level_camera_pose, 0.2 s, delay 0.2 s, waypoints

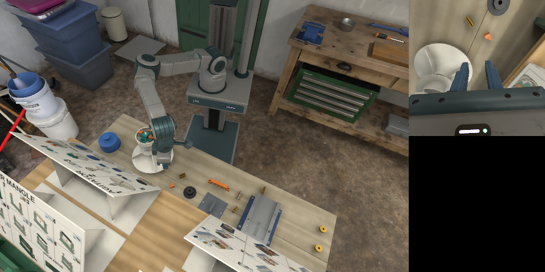R -142 796 447, -7 100 -1, 3 0 -100, 28. Camera 956, 1 81 59, 100 -2 0
R465699362493600499503500400028

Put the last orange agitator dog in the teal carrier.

R469718355489599496533499406028
